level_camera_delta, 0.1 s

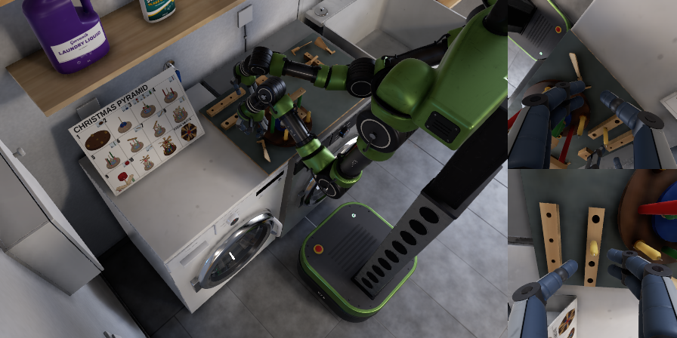R -19 1230 1067, 0 100 0, 80 0 -60, 39, tips 0 -28 146, 12 28 147, -12 28 147. L 14 1192 865, 8 100 1, -99 8 11, 20, tips 0 19 145, 12 -18 147, -12 -18 146. Base. Camera 2198, 1 86 51, 100 -1 0

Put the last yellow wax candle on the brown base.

R500506501500500500495t500504500i500495500m500496500 L500500500500500500501t500500500i500499500m500500500
